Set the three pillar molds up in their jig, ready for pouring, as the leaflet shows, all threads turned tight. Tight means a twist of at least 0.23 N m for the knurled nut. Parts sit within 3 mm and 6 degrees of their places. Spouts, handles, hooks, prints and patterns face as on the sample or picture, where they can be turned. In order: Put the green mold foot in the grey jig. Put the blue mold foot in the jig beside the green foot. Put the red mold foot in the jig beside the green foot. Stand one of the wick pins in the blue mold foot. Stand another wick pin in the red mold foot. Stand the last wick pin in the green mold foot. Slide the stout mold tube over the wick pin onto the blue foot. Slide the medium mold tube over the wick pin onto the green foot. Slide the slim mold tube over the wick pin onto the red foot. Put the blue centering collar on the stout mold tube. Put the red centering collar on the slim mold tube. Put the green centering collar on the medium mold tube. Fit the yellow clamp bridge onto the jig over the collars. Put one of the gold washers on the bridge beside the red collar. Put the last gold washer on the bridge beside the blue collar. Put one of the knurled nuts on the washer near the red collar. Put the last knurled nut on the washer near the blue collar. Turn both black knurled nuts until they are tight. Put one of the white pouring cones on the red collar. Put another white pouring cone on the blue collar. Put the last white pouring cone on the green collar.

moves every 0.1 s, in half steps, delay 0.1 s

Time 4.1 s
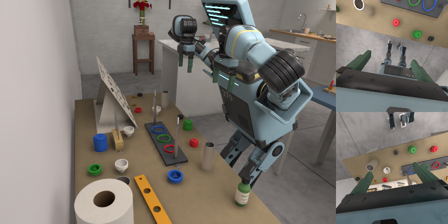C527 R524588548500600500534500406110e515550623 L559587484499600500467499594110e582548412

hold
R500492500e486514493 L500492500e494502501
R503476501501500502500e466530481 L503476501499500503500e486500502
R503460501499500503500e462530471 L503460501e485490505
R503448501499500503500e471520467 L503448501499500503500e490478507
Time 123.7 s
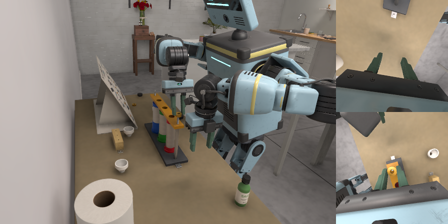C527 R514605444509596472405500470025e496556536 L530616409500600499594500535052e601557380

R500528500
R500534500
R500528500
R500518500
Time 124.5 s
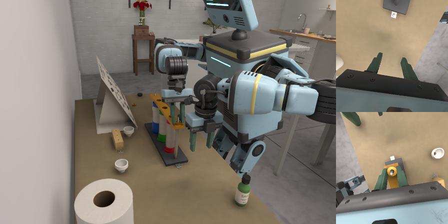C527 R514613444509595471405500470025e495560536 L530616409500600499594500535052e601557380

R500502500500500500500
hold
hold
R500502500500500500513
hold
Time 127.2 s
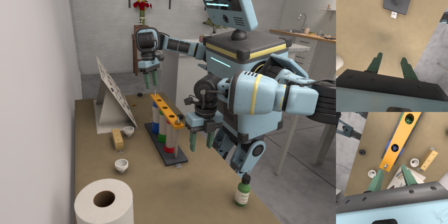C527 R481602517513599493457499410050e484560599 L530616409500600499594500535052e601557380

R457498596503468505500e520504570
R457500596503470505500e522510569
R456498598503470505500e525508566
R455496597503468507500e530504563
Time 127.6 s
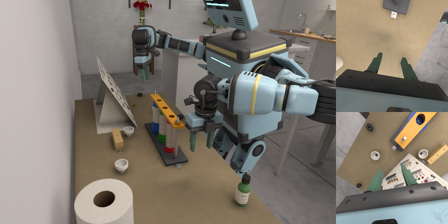C527 R472602535510599497476500403050e487561611 L530617409500600499594500535052e601557380

R457498596502468508500
R457498596501468506500
R457500596503468505500
R456500594501468506500
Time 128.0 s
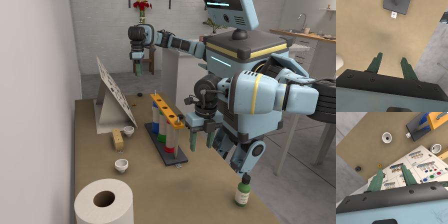C527 R461601559505600500503500400050e495563627 L530617409500600499594500535052e601557380

R459514590501470506500
R463534582500474504500
R474560557500482504500
R483582535499488503500
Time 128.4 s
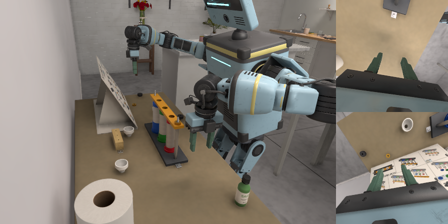C527 R453604576501600501522500402050e500566634 L530616409500600499594500535052e601557380

R492598515e511524515
R497602504501498502500
R500604500
R500602500
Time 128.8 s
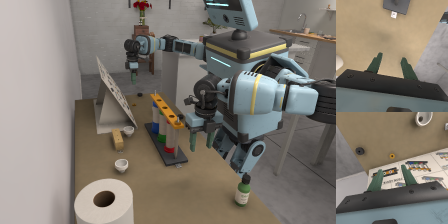C527 R451624580500600501528500404050e503571637 L530617409500600499594500535052e601557380

R500600500
R499592498
R502572499
R502548499
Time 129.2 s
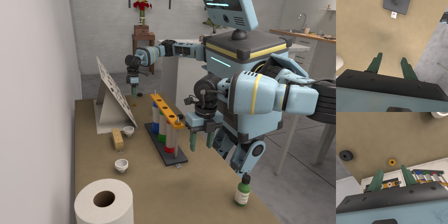C527 R451646580500600500528500404050e503578637 L530616409500600499594500535052e601557380

R500524500
hold
hold
hold
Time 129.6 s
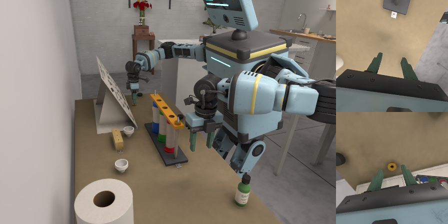C527 R451653580500600500528500404050e502581636 L530616409500600499594500535052e601557380

R500516500
R500532500
R500534500
R500524500e496500497
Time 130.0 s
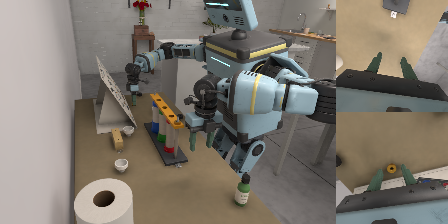C527 R451657580500600500528500404050e502582635 L530617409500600499594500535052e601557380

R500512500
hold
hold
hold
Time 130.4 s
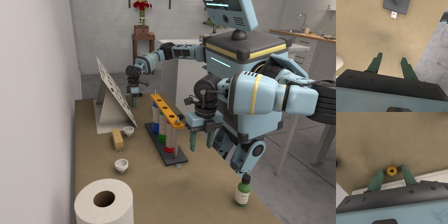C527 R451659580500600500528500404050e501582635 L530616409500600499594500535052e601557380

R500502500500500500469
hold
hold
hold
hold
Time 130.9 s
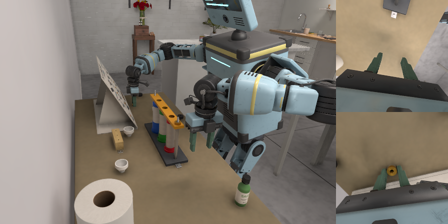C527 R451659580500600500528500404026e501582635 L530616409500600499594500535052e601557380

hold
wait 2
R503476496500498500500 L500478500500500500510
R506450488500496500500 L500452500
R514430473500490500500 L500426504e503470505
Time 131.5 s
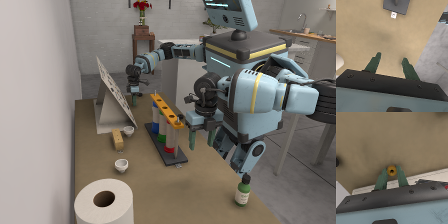C527 R451654579500600500529500404025e502580636 L530611409500600499594501535062e602556380

R525424455500482500500 L500414513502500499500
R533424438500474500500 L497424535503500501500
R539434428501470497500 L497452559505500502500
R539436424501470497500 L495486582508502503500
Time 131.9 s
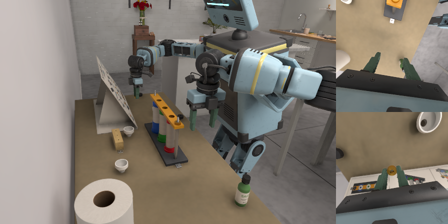C527 R459638567500600500545500411025e499576633 L530596416499600502594501535062e599549382

R541434423500470500500 L494512596510502502500e465476510
R543436422500470500500 L494528600510502502500
R541436423499468498500 L495530602511500504500
R541436423499468498500e469470448 L495532602511500504500
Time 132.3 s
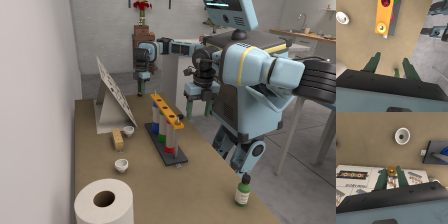C527 R467626552500600500562501422025e494573626 L528599435497600507594500534062e592545384

R541436423500470500500e471466443 L494532600511502504500
R541438423500470500500e471468439 L494532600511502504500
R543438422499468498500e473468433 L495532602511502504500
R541440423499470498500e476468430 L495534602511502504500
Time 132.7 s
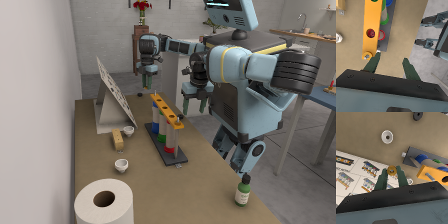C527 R476612536500600501579500439025e488566614 L526606457494599514594501533062e579542388

R539438424498470501500 L493530603511500504500
R535454433500474500500 L495532602511500504500e423492552
R531470443500478500500 L495532602511502504500e424494558
R521498461499484498500 L493532603511502504500e424500560
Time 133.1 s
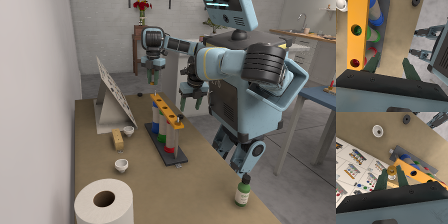C527 R484601520500600501590501457025e484559598 L525613479492597521595501532062e562540398

R513520476499490498500 L493532601511502504500e427506566
R506520488 L493532603511502504500e430510571
R501504497498498501500 L493530603511500504500e434512576
L495530602511500504500e438518580
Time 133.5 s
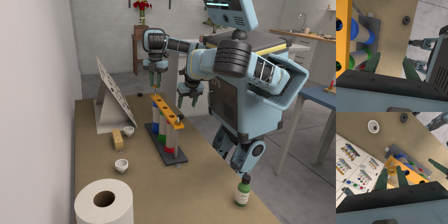C527 R487603516500600500593500463025e483559592 L523620501490595528595501531062e546541413

L493530603511502504500e444522582
R500500500 L493530601511502504500e451524583
L494534600511502504500e455532583
L494540596511502504500e461540581
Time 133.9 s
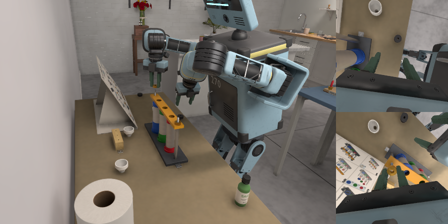C527 R487603516500600500593500463025e483560593 L522627523488593535595501530062e533545431

L495550587511500504500e467548575
L496566566508500503500e474556561
L495576546505500502500e480560547
L496566524
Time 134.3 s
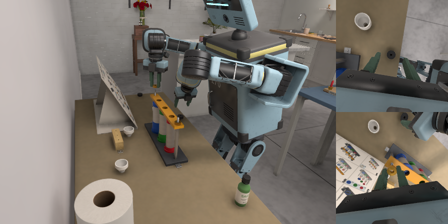C527 R487603516500600500593500463025e483560593 L521641541486590541596501529062e524558450

L499548507
L500524500
hold
hold
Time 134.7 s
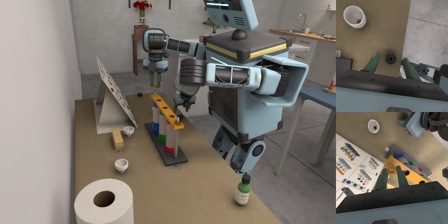C527 R487603516500600500593500463025e483560593 L520648542486590541596502530062e523563451

R500512500 L500522500
R500524500501500502500 L500544500
R500526500 L500546500
R500522500 L497534499
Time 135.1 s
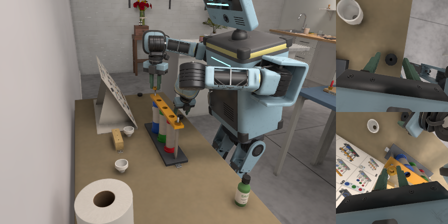C527 R487606516500600500593500463025e483561593 L520654542486590541596501529062e523567452

R500526500 L499518498
R500534500
R500528500 L500500500
R500520500
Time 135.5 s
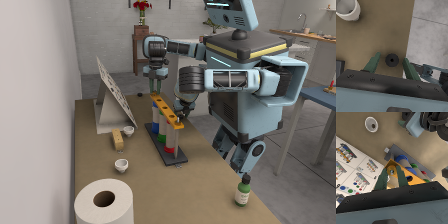C527 R487612516500600500593500463025e482564593 L520657542486590541596502529062e523571452

hold
hold
R500504500500500500513 L500500500500502500461
hold
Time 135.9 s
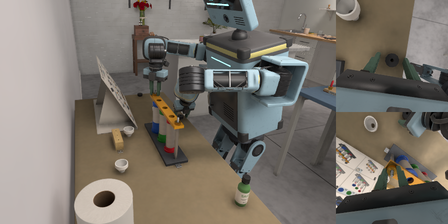C527 R487614516499600500593501463026e482565593 L520657542486590541596502529060e523571452

hold
hold
hold
hold
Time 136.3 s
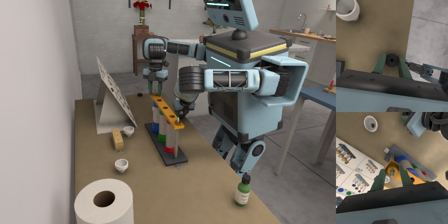C527 R487614516499600500593500463038e482566593 L520657542486590541596502529033e523571452

hold
hold
R500476500500500500524 L500476500
R498450505500502500500 L500452500500498500500e501460497
R492438526500510500500 L497440499500488500500e503454496
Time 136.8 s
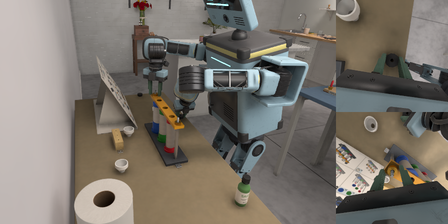C527 R487611516500600500593500463054e482563593 L520654542486590541596502529033e523566452

R486448551500518500500 L499440498500476500500
R480480574500526500500 L497442488500470500500
R474520590500532500500e526510587 L493450477500466500500
R472542595500534500500 L490460460500464500500
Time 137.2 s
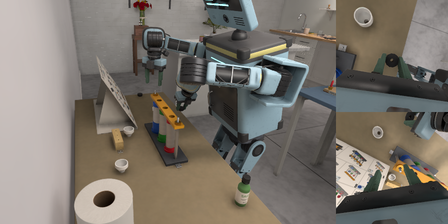C527 R484602526499600500587501452062e484561602 L520642541480590539590502543033e524561450

R472546595500534500500 L490466451500464500500
R474550594502534499500 L490470443500464500500
R474548594502532499500 L490470441500464500500
R474548594500534500500 L489472439500464500500
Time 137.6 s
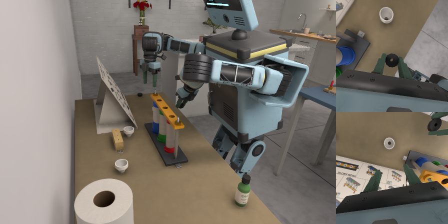C527 R478612546500600500572500431062e492566622 L518634531470590533575501566033e526556442

R474550594500534500500 L490472441500464500500e517472461
R474550594500534500500 L491470438498464501500
R472548595500534500500e553510555 L491470438497464499500
R472546595500534500500e552506549 L491472438499464498500
